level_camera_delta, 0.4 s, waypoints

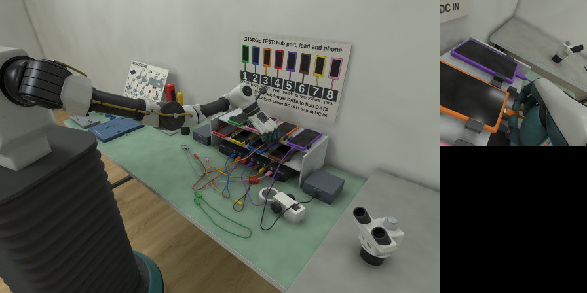R 180 547 913, 15 98 13, 68 -1 -73, 1, tips 16 35 106, 19 57 108, 7 45 63, -10 43 56, -22 42 51. Base. Camera 1442, -2 52 85, 100 4 0

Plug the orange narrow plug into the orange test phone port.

R502499503501501500499t505518490i503483488m500500500r500500500l500500500
